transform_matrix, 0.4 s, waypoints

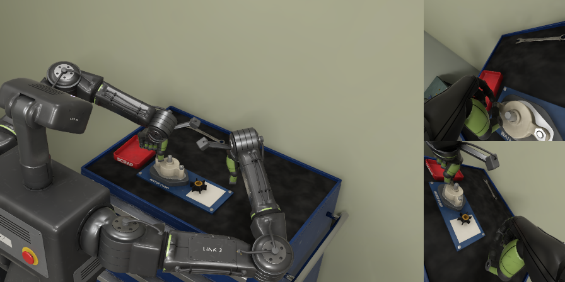R 486 -234 1096, -1 0 -100, 85 52 -1, 9, tips 17 30 106, 18 64 108, 6 43 74, -10 40 66, -21 39 60. L 511 45 1021, 0 0 -100, -60 -80 0, 3, tips 18 -33 106, 19 -59 108, 7 -43 64, -9 -41 58, -22 -41 52. Base. Camera -595 -804 2111, 69 41 -59, 55 -84 6
right matrix: -0.519 0.854 -0.014 0.486 0.855 0.519 -0.004 -0.234 0.004 -0.014 -1.000 1.096; gripper: 0.009; thumb: 0.017 0.030 0.106; index: 0.018 0.064 0.108; middle: 0.006 0.043 0.074; ring: -0.010 0.040 0.066; little: -0.021 0.039 0.060
left matrix: 0.797 -0.604 0.002 0.511 -0.604 -0.797 0.003 0.045 0.000 -0.004 -1.000 1.021; gripper: 0.003; thumb: 0.018 -0.033 0.106; index: 0.019 -0.059 0.108; middle: 0.007 -0.043 0.064; ring: -0.009 -0.041 0.058; little: -0.022 -0.041 0.052
base: 0.000 0.000 0.000

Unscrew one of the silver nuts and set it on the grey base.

right matrix: -0.519 0.854 -0.014 0.486 0.855 0.519 -0.006 -0.233 0.002 -0.015 -1.000 1.097; index: 0.017 0.064 0.108; middle: 0.006 0.044 0.074
left matrix: -0.007 -1.000 -0.006 0.512 -1.000 0.007 0.001 0.045 -0.001 0.006 -1.000 1.020; gripper: 0.008; thumb: 0.018 -0.030 0.106; index: 0.018 -0.063 0.108; middle: 0.007 -0.043 0.070; ring: -0.010 -0.040 0.062; little: -0.022 -0.041 0.054
